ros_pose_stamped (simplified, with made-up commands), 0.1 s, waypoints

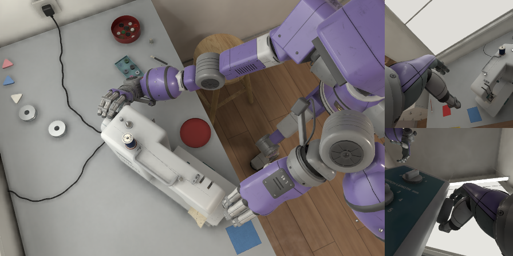R 601 -391 229, 82 55 14, -14 -4 99, 65, tips 16 7 125, 21 90 125, 3 84 125, -12 82 122. L 477 27 516, 4 -3 -100, -99 10 -4, 87, tips 15 4 124, 21 -97 126, 4 -98 125, -12 -99 122. Camera 619 39 1144, -20 -27 -94, -79 61 -1
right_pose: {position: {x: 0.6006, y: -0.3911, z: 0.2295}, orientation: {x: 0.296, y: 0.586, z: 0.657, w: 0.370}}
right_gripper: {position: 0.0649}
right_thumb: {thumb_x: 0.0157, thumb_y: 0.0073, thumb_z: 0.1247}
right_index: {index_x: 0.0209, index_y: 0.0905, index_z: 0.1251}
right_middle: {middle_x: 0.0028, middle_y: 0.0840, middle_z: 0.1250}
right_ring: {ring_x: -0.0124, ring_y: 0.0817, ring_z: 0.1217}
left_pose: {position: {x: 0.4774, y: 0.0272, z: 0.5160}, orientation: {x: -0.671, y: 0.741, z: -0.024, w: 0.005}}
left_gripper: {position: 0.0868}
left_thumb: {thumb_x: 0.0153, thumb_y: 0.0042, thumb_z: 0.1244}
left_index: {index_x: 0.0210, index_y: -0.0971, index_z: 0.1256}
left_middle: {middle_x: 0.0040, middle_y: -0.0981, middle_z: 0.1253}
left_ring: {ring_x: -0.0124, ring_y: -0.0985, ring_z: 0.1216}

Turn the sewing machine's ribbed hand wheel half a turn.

right_pose: {position: {x: 0.5999, y: -0.3915, z: 0.2296}, orientation: {x: 0.296, y: 0.591, z: 0.654, w: 0.368}}
right_gripper: {position: 0.0698}
right_thumb: {thumb_x: 0.0157, thumb_y: 0.0045, thumb_z: 0.1247}
right_index: {index_x: 0.0209, index_y: 0.0933, index_z: 0.1251}
right_middle: {middle_x: 0.0026, middle_y: 0.0875, middle_z: 0.1249}
right_ring: {ring_x: -0.0124, ring_y: 0.0847, ring_z: 0.1217}
left_pose: {position: {x: 0.4982, y: 0.0439, z: 0.4657}, orientation: {x: -0.583, y: 0.809, z: -0.075, w: 0.016}}
left_gripper: {position: 0.0574}
left_thumb: {thumb_x: 0.0153, thumb_y: -0.0126, thumb_z: 0.1243}
left_index: {index_x: 0.0210, index_y: -0.0823, index_z: 0.1255}
left_middle: {middle_x: 0.0041, middle_y: -0.0820, middle_z: 0.1253}
left_ring: {ring_x: -0.0124, ring_y: -0.0823, ring_z: 0.1216}
